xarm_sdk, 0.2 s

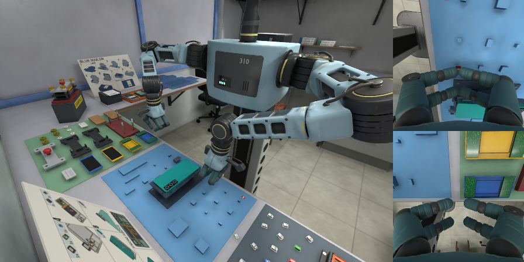R 309 -271 71, 0 1 -100, 0 -100 -1, 15, tips 19 -16 109, 19 16 109, -19 16 109, -19 -15 109. L 345 89 36, 1 -14 -99, 100 9 0, 0, tips 19 7 109, 19 -8 109, -19 -6 109, -19 7 109. Base. Camera 725 354 506, -64 -57 -52, -67 74 0
right.set_servo_cartesian([309.1, -271.4, 71.2, -179.6, 0.0, 0.1])
right.set_gripper_position(114)
right.move_thumb(18.6, -15.5, 109.3)
right.move_index(18.6, 15.6, 109.1)
right.move_middle(-18.6, 15.9, 109.3)
right.move_ring(-18.6, -15.5, 109.1)
left.set_servo_cartesian([344.9, 89.3, 35.8, 179.9, 7.8, 95.0])
left.set_gripper_position(0)
left.move_thumb(18.5, 7.5, 109.1)
left.move_index(18.6, -7.8, 109.3)
left.move_middle(-18.6, -6.3, 108.8)
left.move_ring(-18.6, 6.6, 108.7)
base.move(0.0, 0.0, 0.0)

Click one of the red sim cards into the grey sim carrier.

right.set_servo_cartesian([309.4, -271.5, 71.0, -179.7, 0.0, 0.1])
right.set_gripper_position(113)
right.move_thumb(18.6, -16.2, 109.3)
right.move_index(18.6, 15.6, 109.0)
right.move_middle(-18.6, 16.2, 109.2)
left.set_servo_cartesian([346.7, 36.1, 68.8, 180.1, 8.0, 93.8])
left.move_thumb(18.5, 5.6, 108.0)
left.move_index(18.6, -4.8, 107.2)
left.move_middle(-18.6, -3.9, 107.3)
left.move_ring(-18.6, 5.0, 107.4)
base.move(0.0, -0.1, 0.0)
